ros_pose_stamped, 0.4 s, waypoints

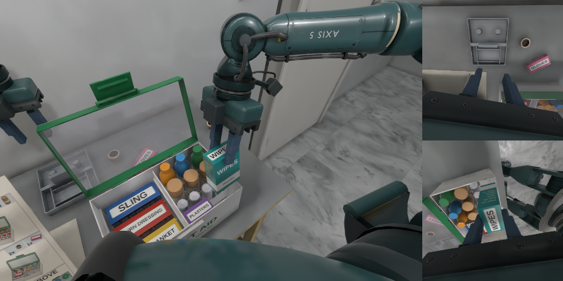R 337 -151 237, -20 20 -96, -96 -24 15, 36. L 559 217 223, -2 1 -100, 2 -100 -1, 41. Base. Head -22 47. Camera 103 -30 554, 63 -26 -73, -38 -92 0
right_pose: {position: {x: 0.3373, y: -0.1509, z: 0.2373}, orientation: {x: -0.775, y: 0.616, z: 0.141, w: 0.017}}
right_gripper: {position: 0.0363}
left_pose: {position: {x: 0.5588, y: 0.2170, z: 0.2231}, orientation: {x: -1.000, y: -0.010, z: 0.012, w: 0.004}}
left_gripper: {position: 0.0413}
base: {forward: 0.0000, left: 0.0000, turn_left: 0.000}
head: {pan: -0.392, tilt: 0.821}

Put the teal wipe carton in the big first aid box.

right_pose: {position: {x: 0.3372, y: -0.1511, z: 0.2373}, orientation: {x: -0.776, y: 0.615, z: 0.141, w: 0.016}}
right_gripper: {position: 0.0319}
left_pose: {position: {x: 0.5809, y: 0.2451, z: 0.0973}, orientation: {x: -0.993, y: -0.116, z: -0.003, w: 0.010}}
base: {forward: -0.0001, left: 0.0001, turn_left: 0.000}
head: {pan: -0.390, tilt: 0.821}
